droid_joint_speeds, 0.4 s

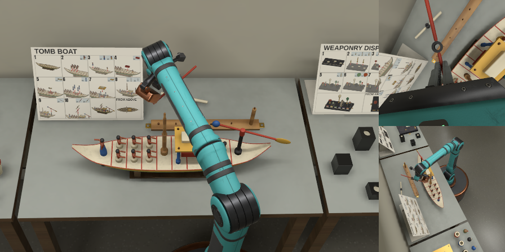R joints -14 -7 91 -13 90 -115, 595 80 262, 15 -19 -97, -79 -62 0, 7. Camera -588 331 1696, 57 -17 -81, -22 -97 5

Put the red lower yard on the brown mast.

[-0.20, -0.21, -0.09, 0.08, 0.20, -0.56, 1.00]
